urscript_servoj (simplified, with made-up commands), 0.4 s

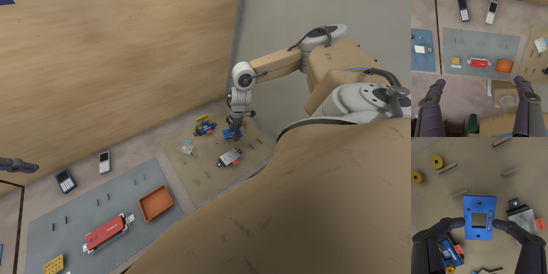R joints 89 67 -115 114 -69 -14 -11, 290 -428 55, 0 -7 -100, -84 54 -4, 46, tips 0 -33 132, 0 30 131. L joints 138 22 -108 101 -83 42 -106, 358 198 373, 0 0 -100, 0 -100 0, 126, tips 0 75 146, 0 -74 147. Torso joints 570. Base. Head -42 54. Camera 71 -50 606, 43 -39 -82, -67 -75 0
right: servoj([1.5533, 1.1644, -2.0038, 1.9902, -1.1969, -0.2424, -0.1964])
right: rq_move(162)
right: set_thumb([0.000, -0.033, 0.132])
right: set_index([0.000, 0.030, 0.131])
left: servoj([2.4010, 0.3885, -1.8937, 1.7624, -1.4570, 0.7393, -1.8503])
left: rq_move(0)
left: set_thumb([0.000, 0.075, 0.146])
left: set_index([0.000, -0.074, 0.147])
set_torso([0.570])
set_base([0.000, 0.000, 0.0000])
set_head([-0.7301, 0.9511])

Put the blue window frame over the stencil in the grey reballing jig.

right: servoj([1.5404, 1.1408, -2.0742, 2.3585, -1.1598, -0.4189, -0.2180])
right: rq_move(192)
right: set_thumb([0.000, -0.025, 0.129])
right: set_index([0.000, 0.016, 0.126])
left: servoj([2.4025, 0.3851, -1.8952, 1.7565, -1.4585, 0.7416, -1.8543])
set_torso([0.569])
set_base([0.000, 0.000, 0.0002])
set_head([-0.7280, 0.9505])
